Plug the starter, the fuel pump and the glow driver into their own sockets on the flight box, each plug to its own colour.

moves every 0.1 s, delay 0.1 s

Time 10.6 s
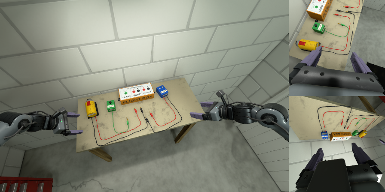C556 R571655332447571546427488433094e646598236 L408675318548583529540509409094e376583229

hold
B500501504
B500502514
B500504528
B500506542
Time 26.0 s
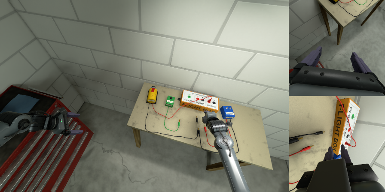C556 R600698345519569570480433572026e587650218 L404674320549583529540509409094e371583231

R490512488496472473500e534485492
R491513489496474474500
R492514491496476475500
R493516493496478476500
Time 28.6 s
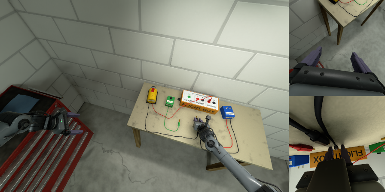C556 R596727349513564575402500517026e604642233 L404674320549583529540509409094e371583231

hold
hold
hold
hold
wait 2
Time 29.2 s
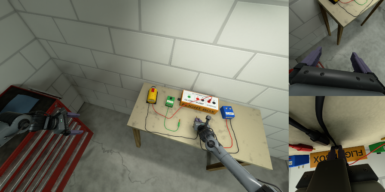C556 R596727349513564575402500517012e604642233 L404674320549583529540509409094e371583231

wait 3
R501492501500502503500
R502482502501505507500
R504477504502510511500
R505477504502514515500
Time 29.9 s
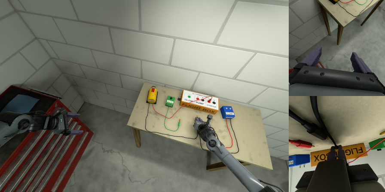C556 R596723349513564575402495521011e606641232 L404674320549583529540509409094e371583231

R506477506503517519500e495504490
R509476508503519521500e491506492
R510476510503521522500e488507495
R512476512503523523500e485508499
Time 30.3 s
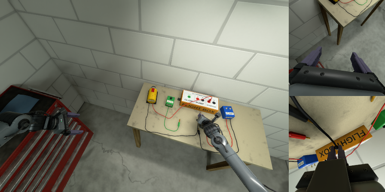C556 R599713352514565575416468543011e604643228 L404674320549583529540509409094e371583231

R514476513503525525500e481510503
R516477514503527527500e477510508
R517479515504529527500e473509513
R517481516504530527500e470508518
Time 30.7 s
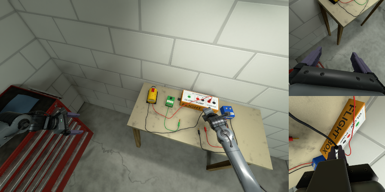C556 R606702357516567572456440567011e596646229 L404674320549583529540509409094e371583231

R518483516504531528500
R519484516505532529500
R518486515505532528500
R518489515505533527500
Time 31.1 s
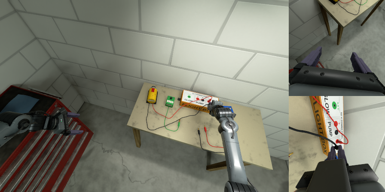C556 R614694364520570568519429568011e583649239 L404674320549583529540509409094e371583231

R518491515506533526500
R517493514506532525500
R515497511506531525500e480489531
R514500510506530523500
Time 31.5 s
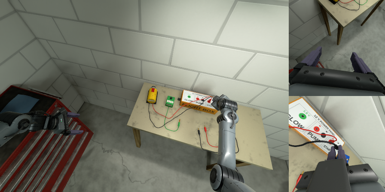C556 R621690371523574564574444538011e573646252 L404674320548583529540509409094e371583231

R512503509506528521500
R512505508506527520500
R509508506506524518500
R507510504505522516500
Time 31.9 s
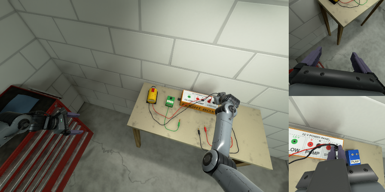C556 R627691375525576561596473495011e567640264 L404674320549583529540509409094e371583231

R506513502505520515500
R504515501505517513500
R502517499503510508500
R501516498501504503500
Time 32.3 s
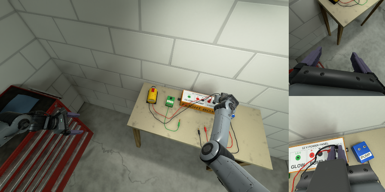C556 R630697376525577559593497464011e566636271 L404674320549582529540509409094e371583231

R501509499
hold
hold
hold
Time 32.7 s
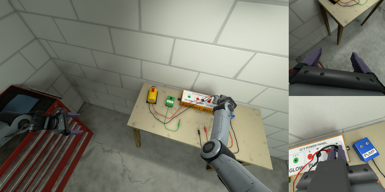C556 R630701376525577559592500461011e567635271 L404674320549583529540509409094e371583231

hold
R500505499
R499509498
R499509498
